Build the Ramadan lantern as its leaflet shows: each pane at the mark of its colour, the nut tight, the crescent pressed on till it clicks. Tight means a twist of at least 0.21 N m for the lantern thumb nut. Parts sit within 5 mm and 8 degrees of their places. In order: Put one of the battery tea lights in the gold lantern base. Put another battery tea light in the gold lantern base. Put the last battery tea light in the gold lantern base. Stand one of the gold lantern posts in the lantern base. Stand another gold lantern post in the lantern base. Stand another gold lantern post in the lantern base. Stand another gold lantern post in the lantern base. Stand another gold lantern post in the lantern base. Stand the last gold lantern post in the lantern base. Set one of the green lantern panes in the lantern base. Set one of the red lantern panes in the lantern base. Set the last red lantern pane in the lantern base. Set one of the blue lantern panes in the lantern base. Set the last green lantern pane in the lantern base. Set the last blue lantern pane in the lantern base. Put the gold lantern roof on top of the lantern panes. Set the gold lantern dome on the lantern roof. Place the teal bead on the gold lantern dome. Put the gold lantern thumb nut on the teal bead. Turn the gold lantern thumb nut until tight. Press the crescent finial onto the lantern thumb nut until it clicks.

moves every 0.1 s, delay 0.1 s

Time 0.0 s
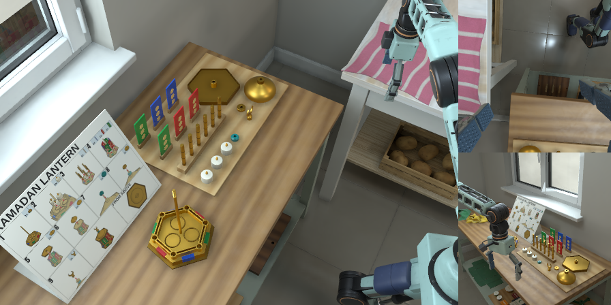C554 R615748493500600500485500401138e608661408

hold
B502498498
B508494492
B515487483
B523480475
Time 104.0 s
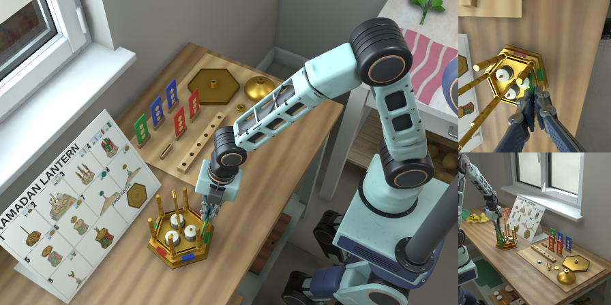C554 R489772397481598497597518482003e567644408

R500502504499500496500
R494503502500500493500
R490504499502501490500
R488507498502500489500
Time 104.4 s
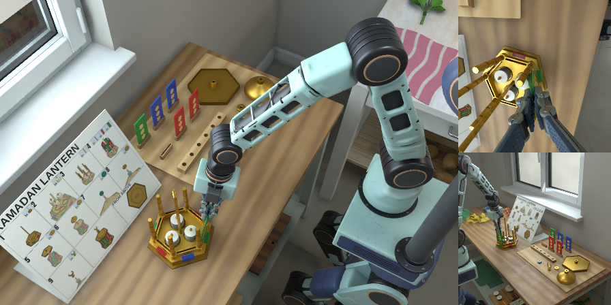C554 R488772398488599496598511481003e560647408

R490508498501500491500
R494507499500500495500
R498506499
R499504500
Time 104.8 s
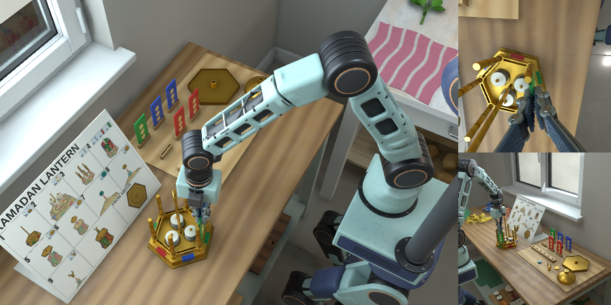C554 R485776397500600498598500481003e553652407

hold
hold
R500502500500500500512
hold
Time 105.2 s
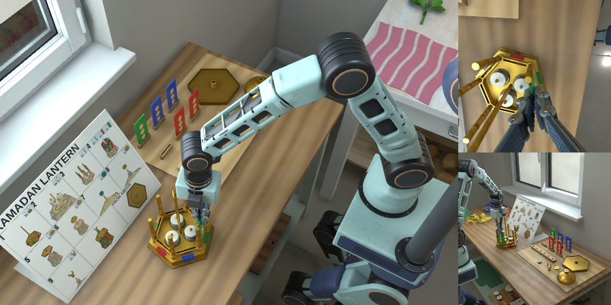C554 R485776397500600498598500481003e552652407

hold
hold
R500493500
R500483500
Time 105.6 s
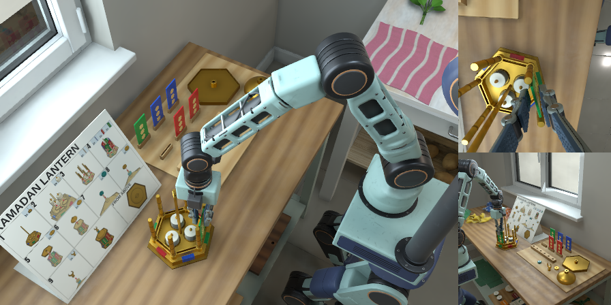C554 R485776397500600499598500481018e553651407

R499474501
R499469503
R497473514500501500500
R493483531500503500500
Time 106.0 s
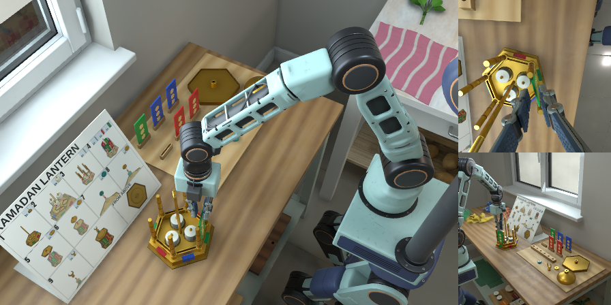C554 R484765398499600499598500481018e559648409

R489493546500505499506
R488499553500505499500
R488502554501505500500
R488503554501505500500
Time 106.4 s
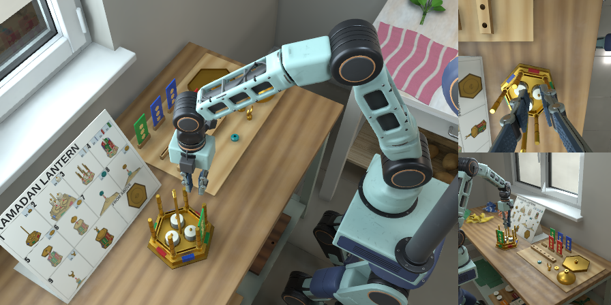C554 R480762415500600498597500476024e557649414

R488504555500506500500
R488505555500506500500
R488504554501505501500e486514517
R488504554501505501500e485515517
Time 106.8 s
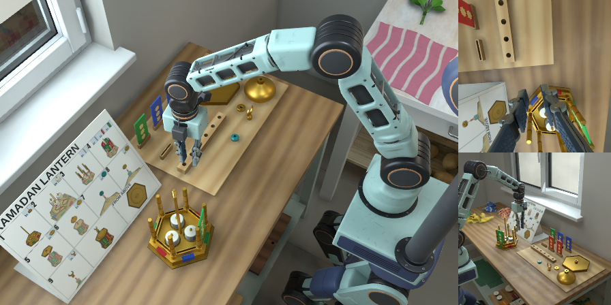C554 R475763439500600498595499468024e551654422

R488504553501505500500
R488505554501505500500
R488505555501505500500
R488505554501505501500
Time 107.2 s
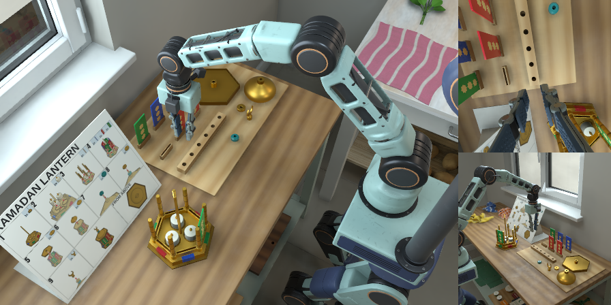C554 R469765465500600499592499460024e542665434

R489506551501505501500
R490508546501505501500
R492509534
R495510520500502500500
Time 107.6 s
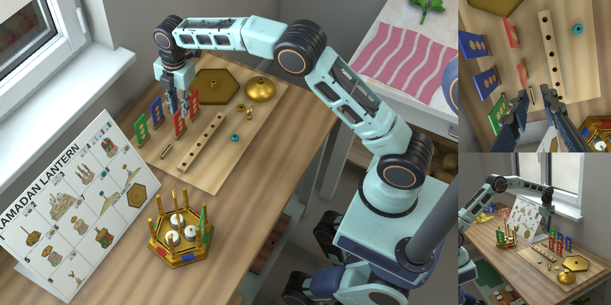C554 R464768486500600500588500453024e537676445

R498508509
R499504502
R499501500501500501500
hold
